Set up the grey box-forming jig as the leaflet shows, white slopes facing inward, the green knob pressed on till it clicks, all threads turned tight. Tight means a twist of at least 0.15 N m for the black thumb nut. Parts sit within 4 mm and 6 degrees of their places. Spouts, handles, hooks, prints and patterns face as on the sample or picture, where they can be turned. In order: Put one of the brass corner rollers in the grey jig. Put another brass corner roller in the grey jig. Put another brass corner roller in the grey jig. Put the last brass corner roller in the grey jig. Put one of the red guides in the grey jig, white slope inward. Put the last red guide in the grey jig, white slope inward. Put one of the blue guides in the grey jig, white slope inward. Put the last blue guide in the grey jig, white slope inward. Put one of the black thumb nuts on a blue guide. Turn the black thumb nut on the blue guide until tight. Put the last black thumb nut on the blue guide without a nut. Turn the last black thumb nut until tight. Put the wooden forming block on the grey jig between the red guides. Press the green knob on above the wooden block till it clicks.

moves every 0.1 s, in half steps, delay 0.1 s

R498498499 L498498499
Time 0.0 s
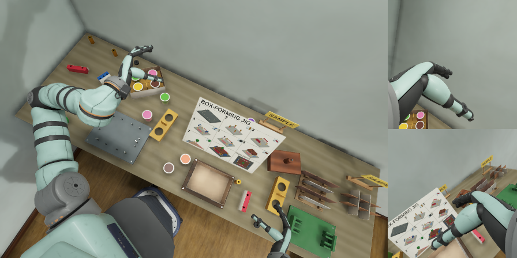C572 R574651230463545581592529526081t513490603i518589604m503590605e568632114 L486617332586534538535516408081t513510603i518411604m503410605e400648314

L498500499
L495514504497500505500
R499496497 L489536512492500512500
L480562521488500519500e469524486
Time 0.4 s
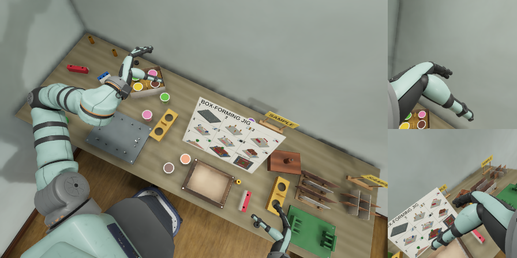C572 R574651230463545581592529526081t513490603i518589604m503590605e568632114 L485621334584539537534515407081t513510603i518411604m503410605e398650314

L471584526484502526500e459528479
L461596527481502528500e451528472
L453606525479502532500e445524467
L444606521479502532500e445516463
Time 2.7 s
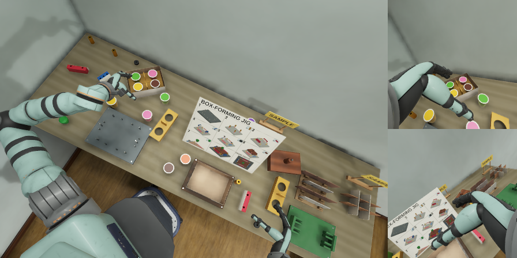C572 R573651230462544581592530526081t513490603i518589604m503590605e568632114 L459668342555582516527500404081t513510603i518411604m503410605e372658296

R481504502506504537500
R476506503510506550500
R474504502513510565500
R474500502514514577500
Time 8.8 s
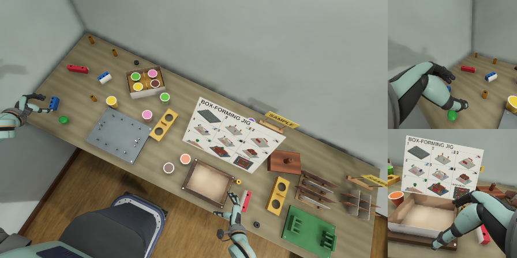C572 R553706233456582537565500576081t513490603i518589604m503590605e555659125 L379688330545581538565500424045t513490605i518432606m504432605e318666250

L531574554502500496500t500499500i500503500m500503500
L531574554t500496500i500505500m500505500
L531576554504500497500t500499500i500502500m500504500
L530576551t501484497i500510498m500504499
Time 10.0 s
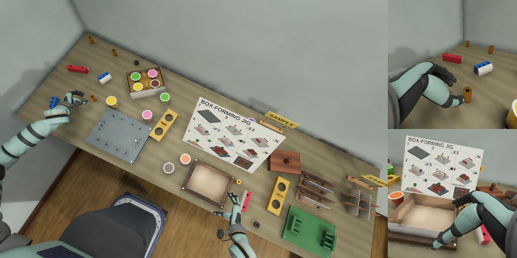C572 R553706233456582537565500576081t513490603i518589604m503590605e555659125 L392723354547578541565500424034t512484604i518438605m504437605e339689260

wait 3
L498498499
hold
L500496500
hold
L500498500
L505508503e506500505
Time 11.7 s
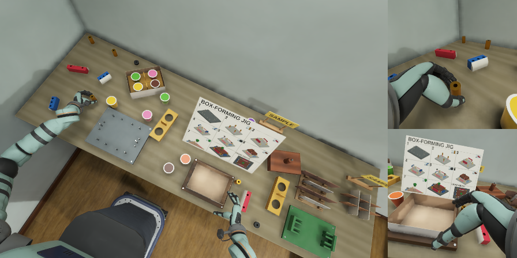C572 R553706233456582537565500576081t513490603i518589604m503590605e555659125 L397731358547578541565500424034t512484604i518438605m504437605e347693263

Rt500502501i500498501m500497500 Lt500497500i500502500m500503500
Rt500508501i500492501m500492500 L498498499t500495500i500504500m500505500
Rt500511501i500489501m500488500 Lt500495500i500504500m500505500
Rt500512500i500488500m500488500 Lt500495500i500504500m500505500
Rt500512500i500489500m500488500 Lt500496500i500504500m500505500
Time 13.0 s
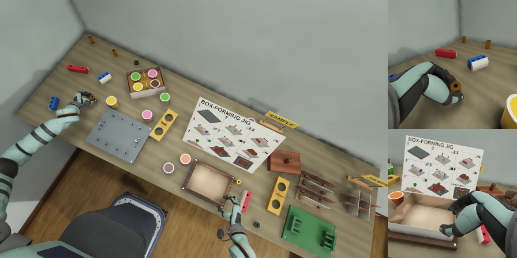C572 R553706233456582537565500576035t513516604i518563605m504564605e555659125 L397731358547578541565500424016t513476605i518447605m503447605e347693263

R507498504500498500500t500499500i500501500m500499500 L499490497i499507498m500505498
R520498513500494500500 L500482496m500506498
R542500524502488501500 L507466486501502498500
R561504534502484501500t500499500 L519452472501506498500
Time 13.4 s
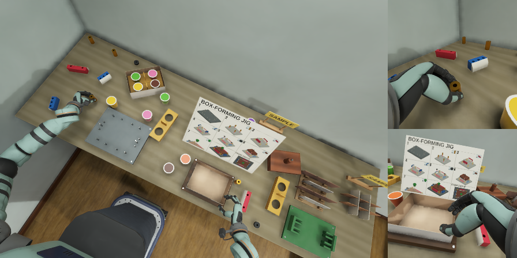C572 R557707235455582535562500579033t513517604i518562605m503563605e557657129 L398729358547578541565500424016t513475605i517447605m503447606e346692263

R575510541502482501500e513554558 L531440453500510500500t501487496e480488494
R580518546502478501500e507580573 L541434438500512500500t501486495i500508497m501506497e479488493
R578530545502476501500 L549440426500512500500t501484495i500509497m501507497e487496491
R572540544502478501500 L555450420500512500500t501484495i500510497e496504491
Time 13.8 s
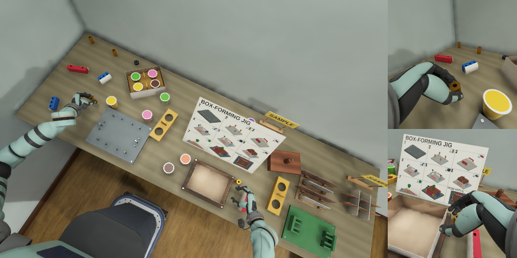C572 R573710244448580529549500587034t513516604i518562605m503563605e559671145 L405717347550578538560500420015t513475604i518447605m503447606e341691261

R561546538502480501500 L558458415500514500500m500508497e502510492
R547546531500482500500 L559468411498514499500i499508497e509518491
R530536520498488499500 L559478411498514499500e518524491
R516522508498494499500 L560486410500514500500e523528490
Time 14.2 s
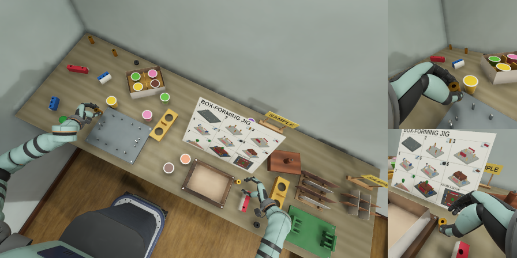C572 R586720252443579521535500594034t513516604i518562605m503563605e558679166 L418709328553578533552500415014t513475604i518449605m503448605e343694259

R506510501 L559496407501512498500e529534488
R501502498501500498500 L561504408498512499500e535538484
L560514410498514499500e539540482
L559522411500514500500e537538476
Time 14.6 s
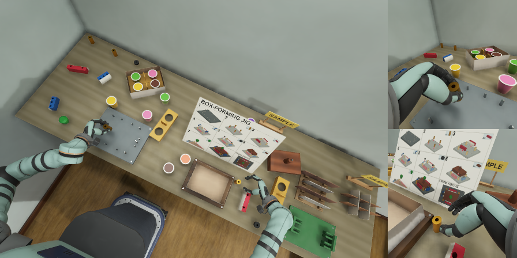C572 R588723253442579520533500594034t513516604i518562605m503563605e558680168 L431709308556578528544500410014t513475604i517449604m503448605e350702255

L555530420500512500500e533534476
L547532432498512499500e527526478
L533526449498508499500t500484495i500507498e517518484
L518516469498506499500e509510491
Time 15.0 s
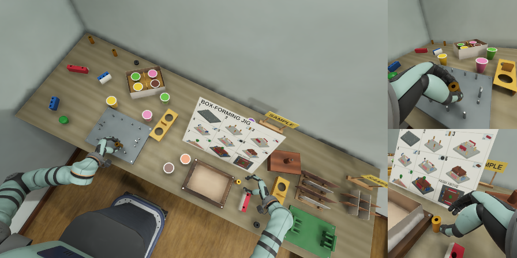C572 R588723253443579520533500594034t513516604i518562605m503563605e558680168 L442716292558578523536500407014t513475604i517449604m503448605e356709250

L506508485
hold
hold
hold
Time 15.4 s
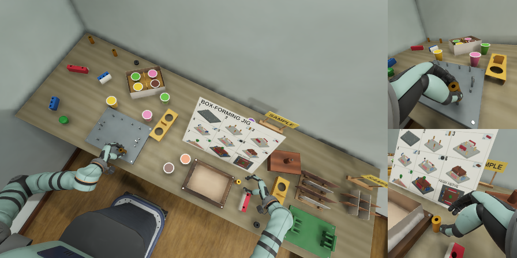C572 R588723253443579520533500594034t513516604i518562605m503563605e558680168 L444718289559578521534500406014t513474604i517449605m503447606e356709249

L498496499
R496496498
R495492497
hold
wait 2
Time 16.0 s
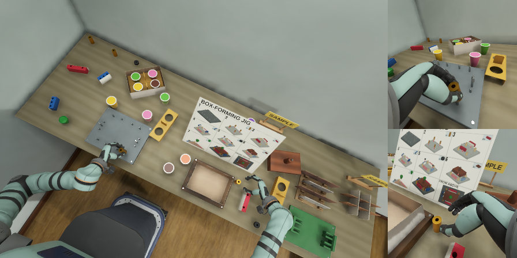C572 R587722253443579520533500594034t513516604i518562605m503563605e558680167 L444718289559578521534500406014t513474604i517449605m503447606e356709249

R496498500 L498498499502500501500
R493502501 L498498499501500503500t499485495m501509496
R491504500 L498498499499500506500
R491504500 L500496500499500506500
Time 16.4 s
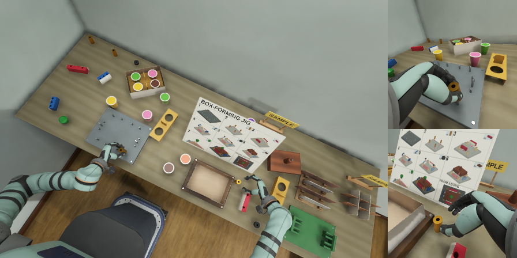C572 R586724253443579520533500594034t513516604i518562605m503563605e558680167 L444718289557579521534501406014t512474604i517449605m503447606e357710249

R491504500 L500496500499500506500
R491506500 L498498499501500507500
R490506502 L498498499501500507500
R490504502 L500498500500498509500
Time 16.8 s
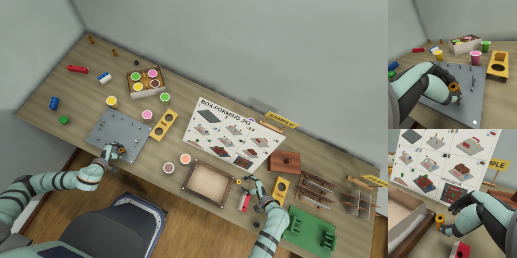C572 R585726253443579520533500594034t513516604i518562605m503563605e557682167 L444719289553582521534503406014t511474604i517449605m503447606e360710249

R490504502 L500498500499498511500
R493506501 L500498500499500511500
R493504501 L500500500500500509500
R493502501 L500504500
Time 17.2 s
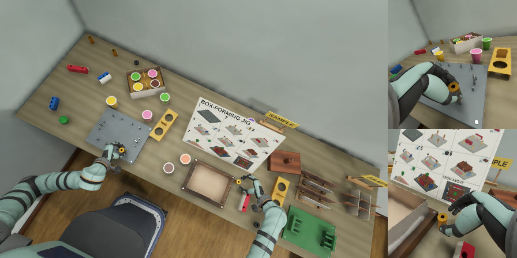C572 R584727254443579520533500594034t513516604i518562605m503563605e556683167 L445719289546586521534505406014t511474604i517449605m503447606e364712249

R491502500 L498506499
R491502500 L496508498t502485496e492494507
R494500499 L496508498
R496502500 L498508499
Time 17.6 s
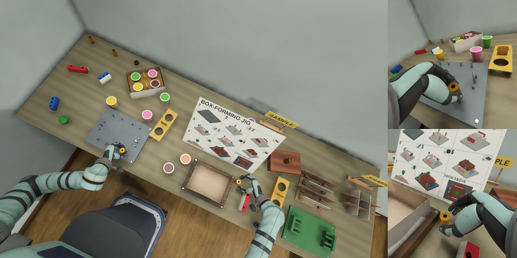C572 R583729254443579520533500594034t513516604i518562605m503563605e556683167 L445721289545586521535505406014t512475604i517449605m503447606e363711249

R495502502 L498508499
R493502501 L498508499
R493502501 L496508500
R493502501 L496508500
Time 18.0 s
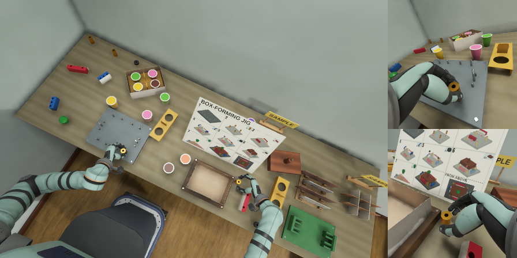C572 R582730254443579520533500594034t513516604i518562605m503563605e556684167 L445724289545587521535505406014t512475605i517449605m503448605e362711249

R493500501 L498508499
R494502499 L498510499
R494502499 L498508499
L498508499
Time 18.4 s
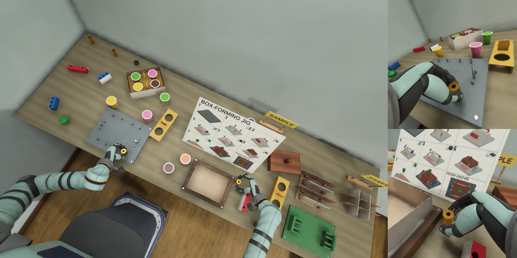C572 R581731255443579520533500594034t513516604i518562605m503563605e555685167 L445726289545587521534505406014t513475605i517449605m503448605e362711249

L496506498
L496502498
L498500499
Lt499485495m501509496
hold
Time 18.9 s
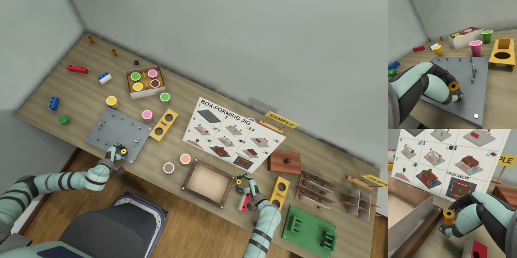C572 R581731254443579520533500594034t513516604i518562605m503563605e555685167 L445727289545587521535505406014t513475605i518449605m503448605e361711249

L498498499
hold
hold
hold
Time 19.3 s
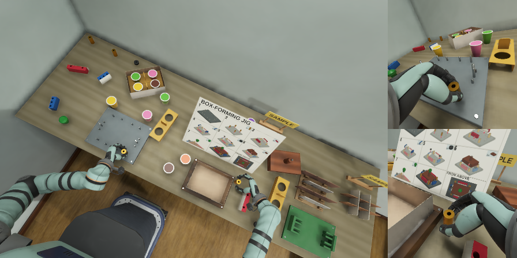C572 R581731255443579520533500594034t513516604i518562605m503563605e555685167 L445727289545587521535505406014t513475605i518449605m504448605e361711249

Rt500502500i500498500m500498500 Lt499488496i500505498m500508496
Rt500504500i500495500m500495500 Lt500495499i500502500m500503499
Rt500504500 Lt500501500i500499500m500499500
Rt500504500i500495500m500495500 Lt500501500i500499500m500499500
Rt500503500i500495500m500495500 Lt500502500i500498500m500498500
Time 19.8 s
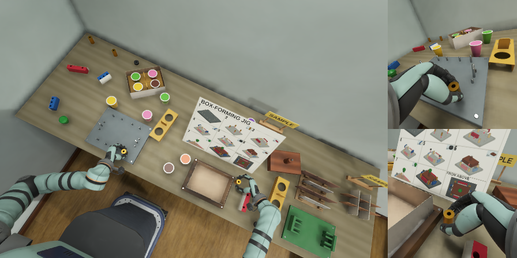C572 R581731255443579520533500594026t513520604i518558605m503559605e555685167 L445727289545587521534505406016t513476605i518448605m504446606e361711249

Rt500503500i500495500m500495500 Lt500502500i500498500m500498500
Rt500503500i500495500m500495500 Lt500505500i500495500m500494500
Rt500504500i500495500m500495500 Lt500506500i500493500m500494500
Rt500499500i500500499m500495500 Lt500504500
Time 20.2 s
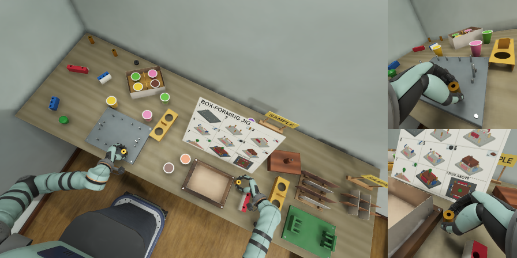C572 R581731255443579520533500594018t513522604i518553606m503553605e555685167 L445728289545587521534505406024t513480605i518444605m504442606e361711249

Rt500504499i500497499m500499499
Rt500511497i500493498m500498498
Rt501518495i499490497m500497498
Rt501516495
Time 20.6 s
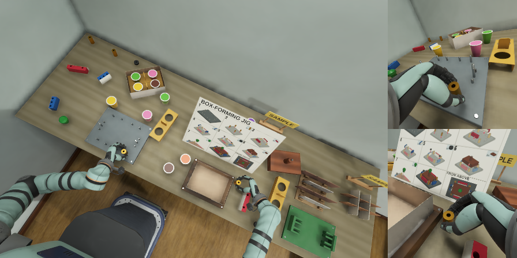C572 R581731255443579520533500594016t513523604i518551605m503552605e555685167 L445728289545587521534505406030t513482605i518440605m504439606e361711249

R497490501t501516495i499490496m500494498 L498494499
R496484503 L498488499
R495472513500498500500t501515496 L496476500
R491458527i500490497 L492464503
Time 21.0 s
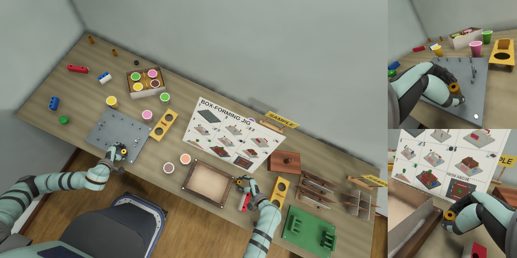C572 R581730255443579520533500594015t513524604i517551605m503552605e556684168 L445726289545587521534505406030t513482605i518440605m504439606e362711249

R478446543 L478456511501494498500
R466440557500498500500 L461454523499490497500e492496503
R447442558500496500500 L440458537500486496500e474488507
R431448554 L422466550502480496500e460484504
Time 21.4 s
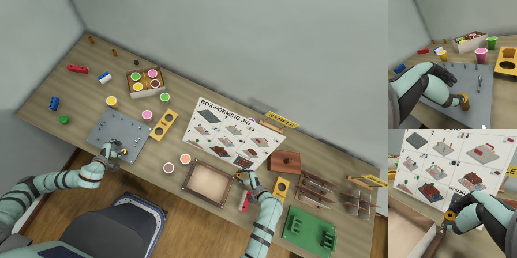C572 R576719266442579519531500595014t513524604i518551605m503552605e557680173 L439717293545586523539504408030t513482605i518440605m504439606e359710249

R418454545500498500500 L412474553502478496500e451480499
R410460535500496500500 L411478555502478496500e445474498
R405466527 L410484557502478496500e442472499
R401472521502496501500 L410488557502480496500e445470498
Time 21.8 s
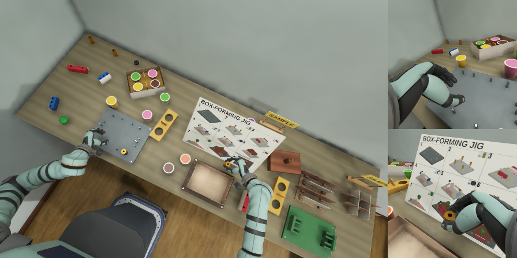C572 R558710276442580517529500596014t513524604i518551605m503552605e558678175 L420712306544584531553503415030t513482605i518440605m504439606e347705249

R400478511 L410490557502480496500e449470494
R397482503500496500500 L409490559504478497500e454470494
R396486496 L410492557504478497500e458470494
R398490488 L410494557502478496500e464472495
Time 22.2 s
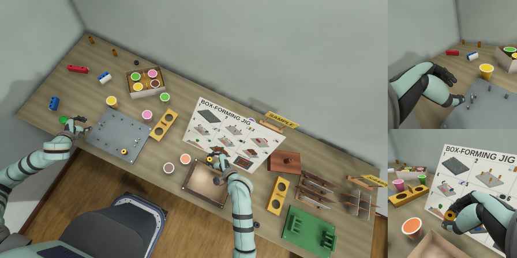C572 R535707278442580516527500596014t513524604i518551605m503552605e558678175 L400710320541583539566502425030t513482605i518440605m504439606e336698247

R399492477502496501500 L410494557505478496500e471474496
R402498467 L410496557504478497500e476478499
R414502462499496502500 L411498555504478497500e481480502
R426502460 L412498556504478497500e487482504
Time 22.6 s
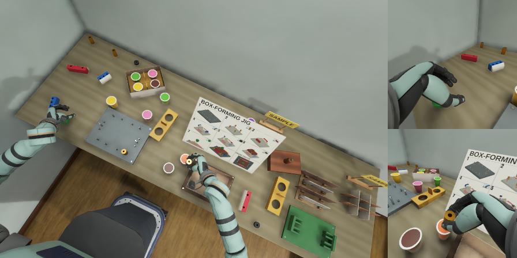C572 R513706273442580516525499597014t513524604i518551605m503552605e557681173 L380710333537581546577501437030t513482605i518440605m504439606e330692247

R449502464 L412500556504478497500e491484509
R470502475500498500500 L412504556504480497500e494486511
R487500486 L419506553504480497500e500488513
R497498494 L426508547504482497500e505490516
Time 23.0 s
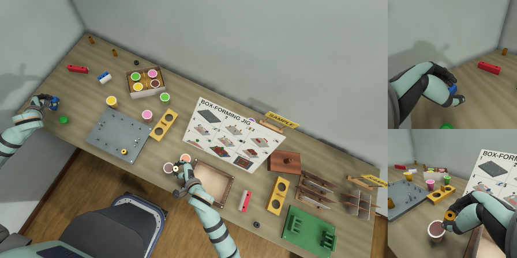C572 R503707267441580515524500597014t513524604i518551605m503552605e556683171 L361711346531579553586500449030t513482605i518440605m504439606e328689249

L446508535503486499500e506494514
L468506519502490501500
L485500508
R501496498
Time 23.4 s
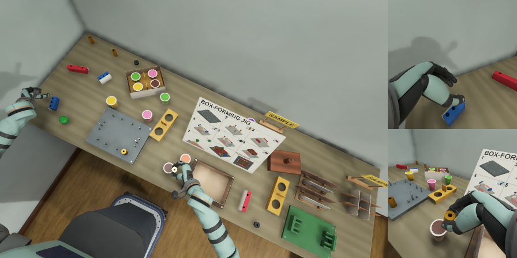C572 R503707267441580515524500597014t513524604i518551605m503552605e556683171 L350713354527578557590500457030t513482605i518440605m504439606e329687251

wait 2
L501498498
hold
R502498496
Rt503515495i499490496
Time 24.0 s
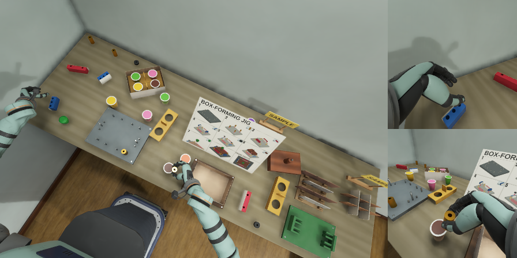C572 R503707267441580515524500597014t513524604i518551605m503552605e556683171 L350713354527578557591500457030t513482605i518440605m504439606e329688251

hold
R501496498
hold
hold
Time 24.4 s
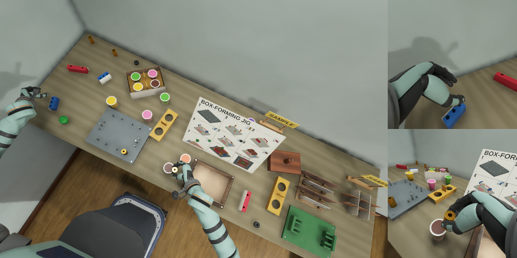C572 R503707267441580515524500597014t514525604i518551605m503551605e556683171 L350713354527578557591500457030t513482605i518440605m504439606e329688251

B502506495
B506516484
B510528472
Rt500515495m501495498 B514538462
